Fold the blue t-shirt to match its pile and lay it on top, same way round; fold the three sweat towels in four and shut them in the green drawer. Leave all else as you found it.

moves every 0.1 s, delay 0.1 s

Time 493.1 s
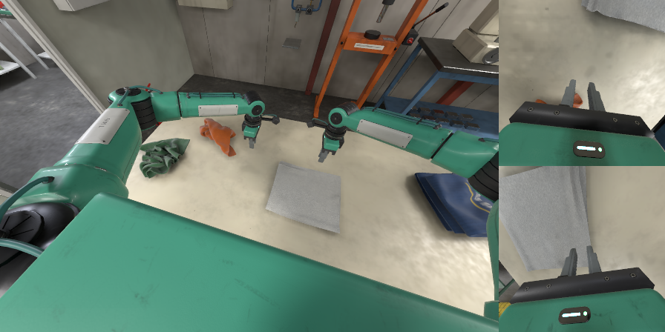C555 R575645363497599490529510595020e625566292 L501644386500600500471500404024e416572351 E517554

B500564500
B500561500
B500556501
B500549501
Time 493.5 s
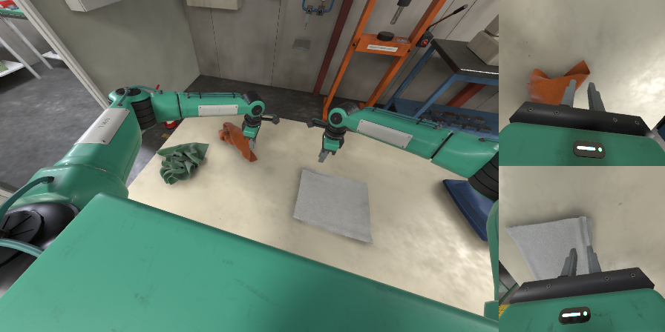C555 R575644363498599490529510595020e626566292 L501644385500600500471500404024e416572350 E517554

B500541500
B500532500
B500522500
B500512500
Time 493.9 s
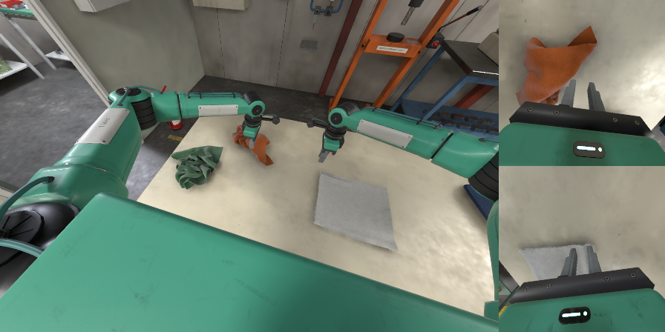C555 R575644363498599490529510595020e627566291 L501644385500600500471500404024e417572350 E517554

hold
hold
hold
hold
